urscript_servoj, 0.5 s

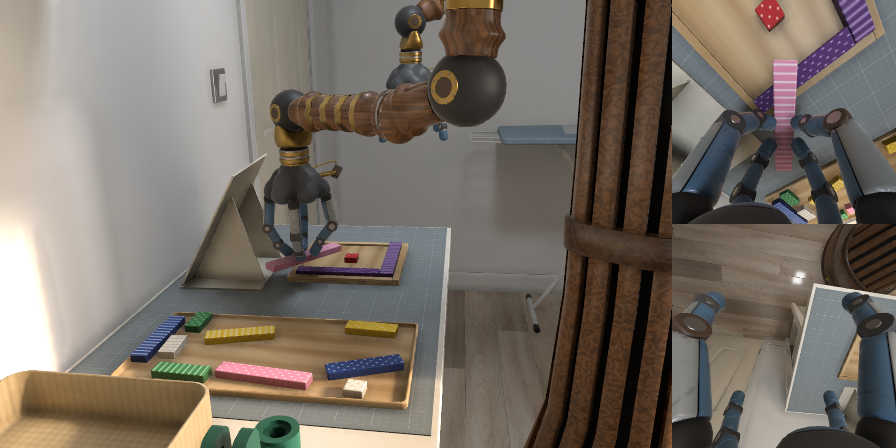R joints 44 78 -122 95 73 -60 -31, 635 -239 248, 0 0 -100, 0 100 0, 195, tips 0 -110 179, 109 0 179, 0 109 179, -109 0 179. L joints -40 -10 39 96 7 -89 45, 478 284 83, -1 -1 -100, -72 -70 1, 33, tips 0 26 178, 27 -1 178, 2 -27 178, -26 2 179. Torso joints 690. Base. Camera -465 1013 490, 72 -63 -29, -67 -74 -4
servoj([0.7735, 1.3569, -2.1299, 1.6559, 1.2697, -1.0480, -0.5449]) # right
rq_move(0) # right
set_thumb([0.000, -0.110, 0.179]) # right
set_index([0.109, 0.000, 0.179]) # right
set_middle([0.000, 0.109, 0.179]) # right
set_ring([-0.109, 0.000, 0.179]) # right
servoj([-0.6900, -0.1673, 0.6822, 1.6748, 0.1163, -1.5459, 0.7841]) # left
rq_move(212) # left
set_thumb([0.000, 0.026, 0.178]) # left
set_index([0.027, -0.001, 0.178]) # left
set_middle([0.002, -0.027, 0.178]) # left
set_ring([-0.026, 0.002, 0.179]) # left
set_torso([0.690])
set_base([0.000, 0.000, 0.0000])

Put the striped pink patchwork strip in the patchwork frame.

servoj([0.7743, 1.3572, -2.1301, 1.6572, 1.2692, -1.0478, -0.5442]) # right
servoj([-0.6800, -0.0262, 0.6324, 1.5710, 0.0248, -1.5449, 1.1767]) # left
rq_move(231) # left
set_thumb([0.000, 0.025, 0.178]) # left
set_index([0.023, 0.000, 0.177]) # left
set_middle([0.000, -0.023, 0.177]) # left
set_ring([-0.022, 0.000, 0.177]) # left
set_base([0.000, 0.000, -0.0004])
